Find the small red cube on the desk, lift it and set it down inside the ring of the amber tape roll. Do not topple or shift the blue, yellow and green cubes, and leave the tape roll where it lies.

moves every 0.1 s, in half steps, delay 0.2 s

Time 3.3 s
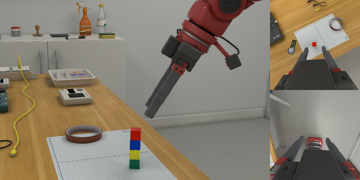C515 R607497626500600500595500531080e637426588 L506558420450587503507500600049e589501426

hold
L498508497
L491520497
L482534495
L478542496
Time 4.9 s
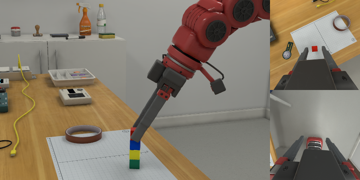C515 R607497626500600500595500531080e637426588 L500569419450587504507500600049e582506431

L502496499501500502468
hold
hold
hold
L502488499
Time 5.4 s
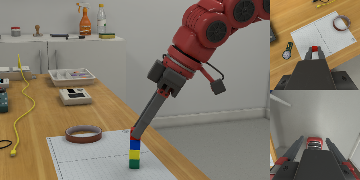C515 R607497626500600500595500531080e637426588 L500569419450586504507500600019e582506431

L501476502
L492462513
L481456528
L460468555
L443484576
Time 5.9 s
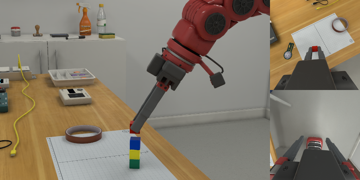C515 R607497626500600500595500531080e637426588 L499565421450586504507500600019e582505430

L431498594
L425506603
L423508607
L424510604
L425516603
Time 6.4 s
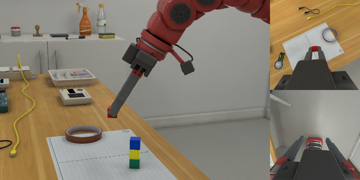C515 R607497626500600500595500531080e637426588 L486564438450586504508499600018e572504438

L431524597
L446540576
L464552554
L485554527
L494540512
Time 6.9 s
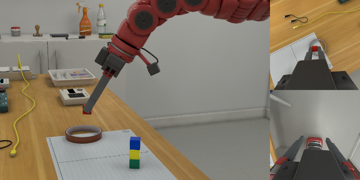C515 R606497627500600500595500531080e637426588 L472570457450587505508499600018e557505455

L501524502
hold
hold
hold
hold
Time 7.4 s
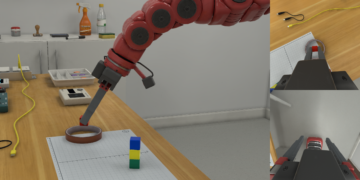C515 R607497627500600500595500531080e637426588 L470577460450586504507500600018e554507461

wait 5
L501504497
L501512497
L501520497
L502524499
L500522500
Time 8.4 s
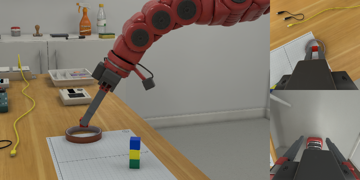C515 R607497627500600500595500531080e637426588 L470578459450586504507500600018e553508461

L503520501
L503514501
L502508499
L502502499
hold
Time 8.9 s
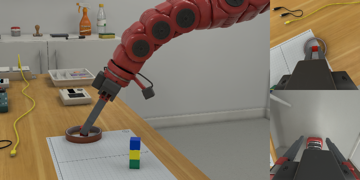C515 R607497627500600500595500531080e637426588 L470584459450586504507500600018e552509463

hold
hold
hold
hold
L500496500
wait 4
